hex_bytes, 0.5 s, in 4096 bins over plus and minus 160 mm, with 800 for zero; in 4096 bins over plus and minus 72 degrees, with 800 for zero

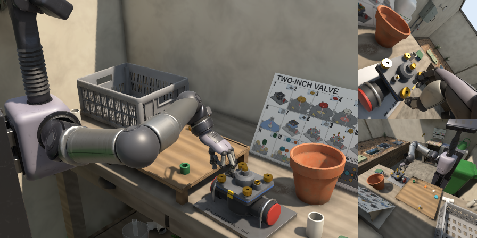R 93 618 997, 0 100 0, 78 0 -62, 31, tips 13 17 105, 20 61 105, 5 62 105, -8 34 55. Base. Camera 768, -2 42 91, 100 4 0

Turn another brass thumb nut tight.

8017F983C8008008009BB800800800800800800800800800800800800800800800
